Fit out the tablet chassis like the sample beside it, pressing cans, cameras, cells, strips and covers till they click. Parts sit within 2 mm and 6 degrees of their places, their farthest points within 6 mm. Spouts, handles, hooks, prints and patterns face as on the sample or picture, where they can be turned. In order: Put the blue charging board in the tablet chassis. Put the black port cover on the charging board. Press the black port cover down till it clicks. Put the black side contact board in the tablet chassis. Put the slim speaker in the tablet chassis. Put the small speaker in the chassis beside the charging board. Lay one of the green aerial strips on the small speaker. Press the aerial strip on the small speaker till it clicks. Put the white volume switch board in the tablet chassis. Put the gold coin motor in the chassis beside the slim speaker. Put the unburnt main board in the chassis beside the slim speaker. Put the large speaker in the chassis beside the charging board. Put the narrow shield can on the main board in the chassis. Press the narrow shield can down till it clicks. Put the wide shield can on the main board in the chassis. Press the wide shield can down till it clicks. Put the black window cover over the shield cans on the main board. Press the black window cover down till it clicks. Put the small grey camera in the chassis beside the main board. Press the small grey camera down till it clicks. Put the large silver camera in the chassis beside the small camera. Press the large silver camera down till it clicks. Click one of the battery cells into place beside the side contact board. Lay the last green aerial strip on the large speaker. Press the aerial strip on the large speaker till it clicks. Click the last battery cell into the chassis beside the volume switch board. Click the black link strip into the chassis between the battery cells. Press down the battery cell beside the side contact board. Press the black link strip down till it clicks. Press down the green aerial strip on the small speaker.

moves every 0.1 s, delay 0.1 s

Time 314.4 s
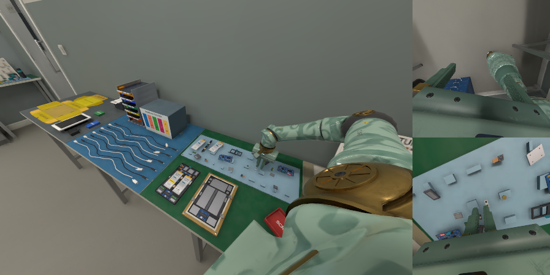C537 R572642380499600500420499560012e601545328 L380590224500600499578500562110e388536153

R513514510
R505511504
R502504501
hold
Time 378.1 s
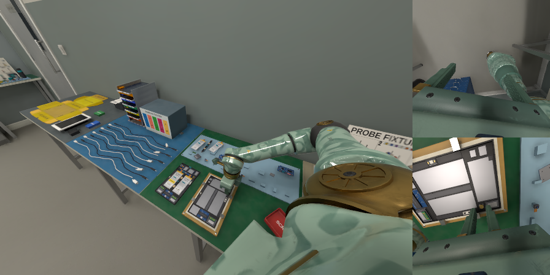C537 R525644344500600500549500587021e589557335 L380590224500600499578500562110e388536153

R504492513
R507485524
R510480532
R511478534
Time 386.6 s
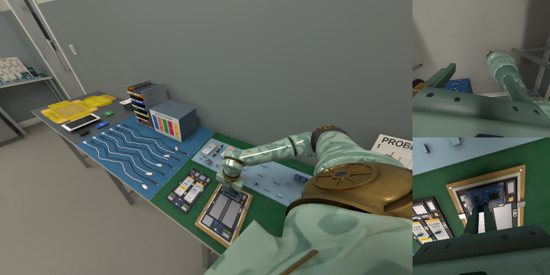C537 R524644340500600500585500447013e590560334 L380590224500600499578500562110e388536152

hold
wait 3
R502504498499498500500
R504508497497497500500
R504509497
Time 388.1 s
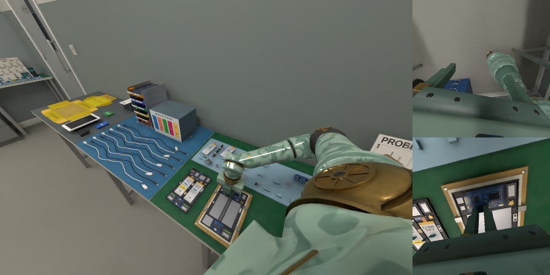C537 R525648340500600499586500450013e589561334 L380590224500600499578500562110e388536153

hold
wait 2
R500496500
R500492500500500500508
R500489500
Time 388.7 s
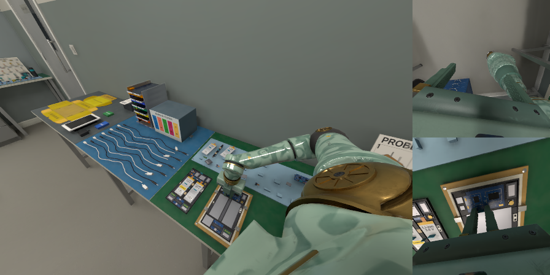C537 R525648340500600500586500450017e590561333 L380590224500600499578500562110e388536153

R500489500
R500492500
hold
hold
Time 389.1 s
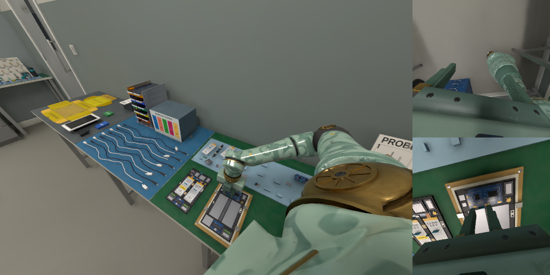C537 R525644340500600500586500450025e591559333 L380590224500600499578500562110e388536153

hold
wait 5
R498497506500496500500
R494495514500491500514
R489495526500484500500
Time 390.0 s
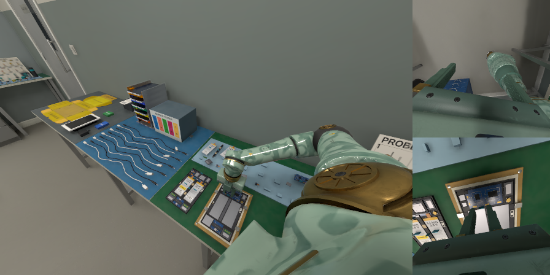C537 R524643341500600499587500451025e590559334 L380590224500600499578500562110e388536153

R484498536500477500500
R480499545501472500500
R479500548501470501500
R478500551501468501500
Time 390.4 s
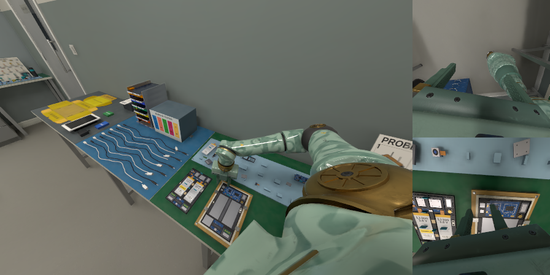C537 R518642354500600500598500479039e584561337 L380590224500600499578500562110e388536153

R478500552500467501500
R478499551500468500500
R478499550501468501500
R481501544501472501500
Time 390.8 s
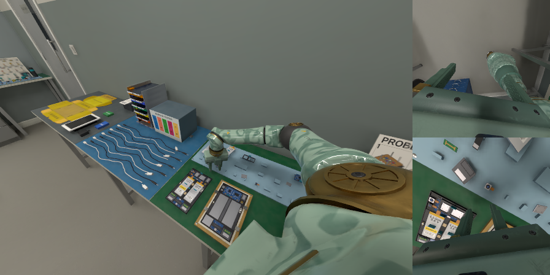C537 R509642376499600499597501525039e569563343 L380590224500600499578500562110e388536153

R485502537501477501500
R490504525501484500500
R494506515501490500500
R497505507
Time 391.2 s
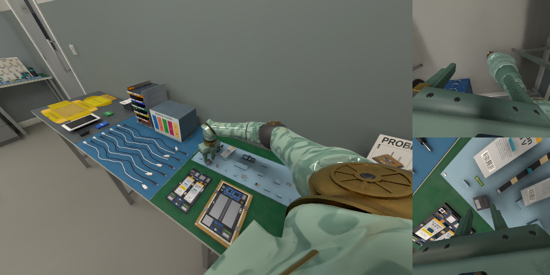C537 R502643391498600498583502555039e554564346 L380590224500600499578500562110e388536152

R500502502501499500500
R501500500
hold
hold
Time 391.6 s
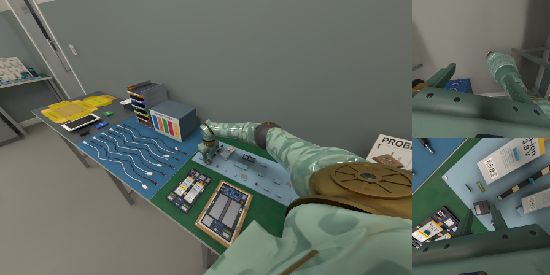C537 R501644393498600499581502559039e551565346 L380590224500600499578500562110e388536153

hold
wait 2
R501503499
R501506499
R501507499
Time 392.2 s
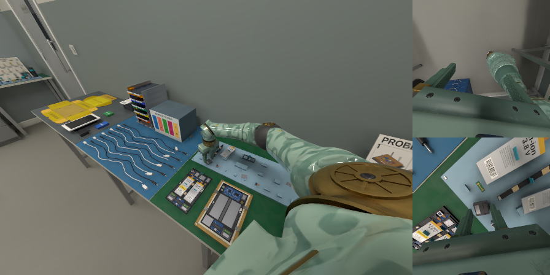C537 R502645392498600499581502559039e551565346 L380590224500600499578500562110e388536153

R501505499
R500503500
R500502500
hold
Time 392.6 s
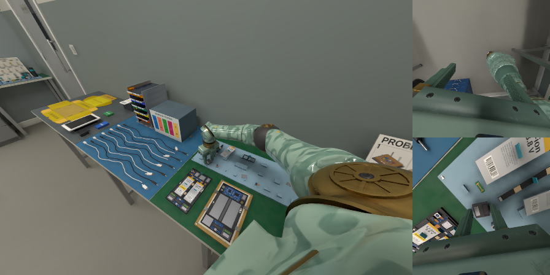C537 R502647392498600499581502559039e551566345 L380590224500600499578500562110e388536153

hold
hold
R500499500501500500492
hold
hold
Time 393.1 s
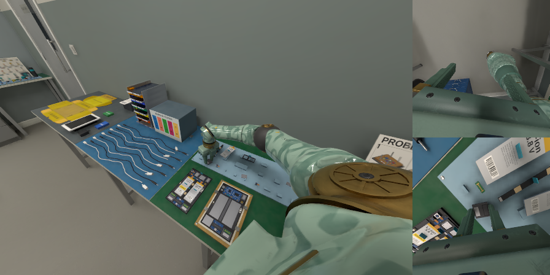C537 R502647392498600500581501559033e551567345 L380590224500600499578500562110e388536153

hold
R500499500
R500497500
R500492496
R500485490500499500500
R500484479500497500500
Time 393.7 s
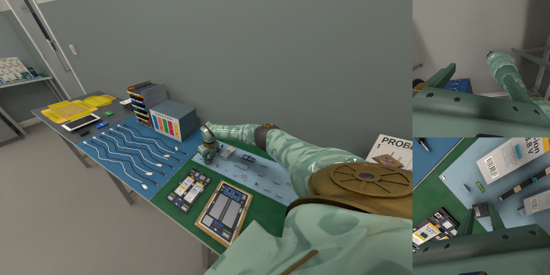C537 R502646392498600500581501559033e552566345 L380590224500600499578500562110e388536152

R500490467499495500500
R500496457499494500500
R499499449499493500500
R499499446500493500500
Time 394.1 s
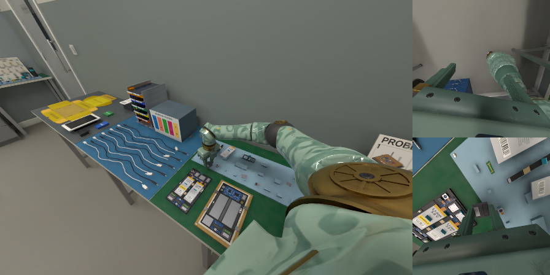C537 R501641379498600500577501564033e561563345 L380590224500600499578500562110e388536153

R499500444499492500500
R499500445499492500500
R499500445499492499500
R499500445500492499500
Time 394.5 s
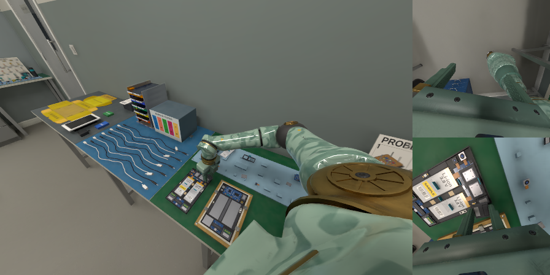C537 R501641357499600500570501572033e569563343 L380590224500600499578500562110e388536153

R498500445499492500500
R499500445499492500500
R499499446499493500500
R499500449500493500500
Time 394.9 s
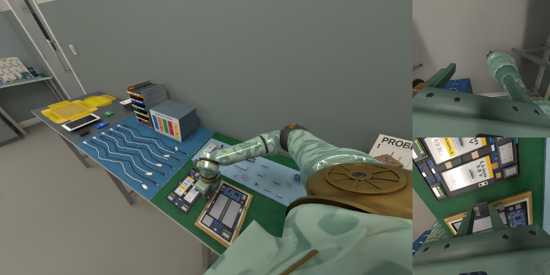C537 R501641334500600500561500579033e570565342 L380590224500600499578500562110e388536153

R499502457500494500500
R499505468499495500500
R500509480499497499500
R500508489
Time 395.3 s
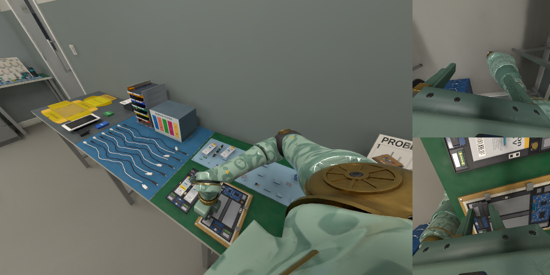C537 R501642316499600500554500584033e567569341 L380590224500600499578500562110e388536153

hold
R500500499
R500500500
hold
hold
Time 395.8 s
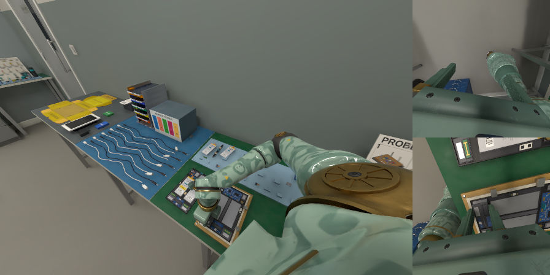C537 R501645314500600500553500585033e565571341 L380590224500600499578500562110e388536153

hold
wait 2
R500504500500500503500
R500508500499500505500
R500508499
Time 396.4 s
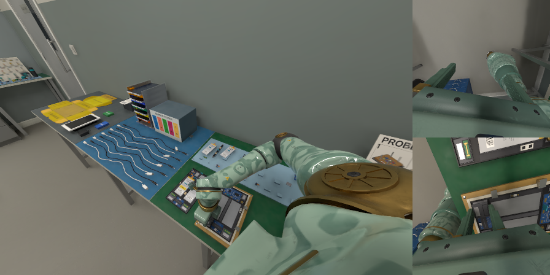C537 R501646314498600500553501585033e566571340 L380590224500600499578500562110e388536153

R500506500
R502503500
R503501500500500501497
R503501501
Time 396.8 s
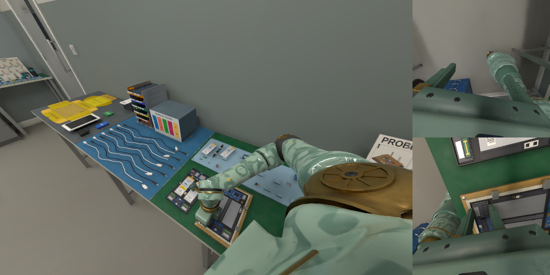C537 R501648313496600499553503585033e568572339 L380590224500600499578500562110e388536153

hold
R501501500
R500501500500500499504e496498502
hold
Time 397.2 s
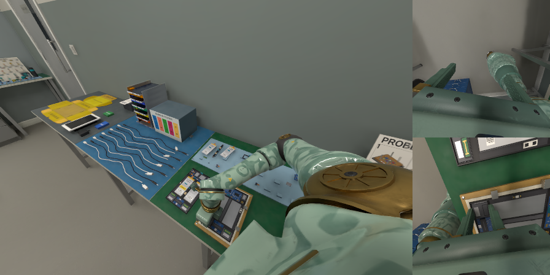C537 R501648314495600499553504585033e569572339 L380590224500600499578500562110e388536153

hold
hold
hold
R500497499501500498500
R500493499502500496508
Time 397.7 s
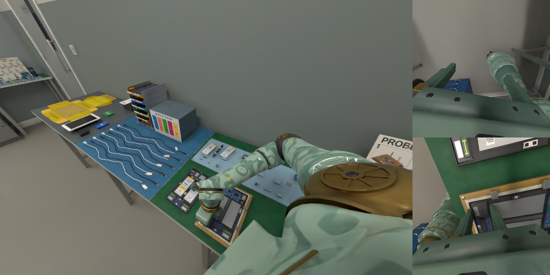C537 R501648314496600499553503585037e568572340 L380590224500600499578500562110e388536153

R499490500501500496500
R500490500
R500493500
hold
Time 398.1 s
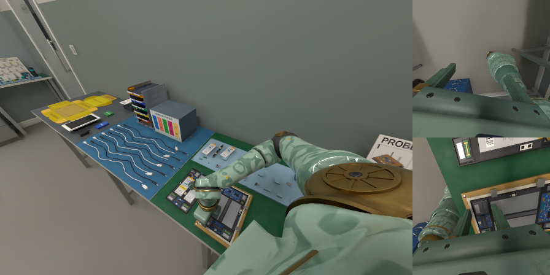C537 R501644314500600500553500585044e565571341 L380590224500600499578500562110e388536153

hold
hold
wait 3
R506497502
R514494506500500500479
